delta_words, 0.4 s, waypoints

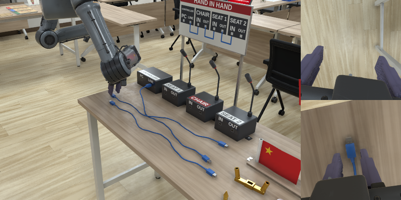R -192 701 1435, -21 94 27, 80 0 60, 34. L -288 635 1815, 16 98 6, 36 0 -93, 94. Camera 740, 0 46 89, 100 0 0

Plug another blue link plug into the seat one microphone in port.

R left 5 down 20 away 6 tipaway 0 L right 0
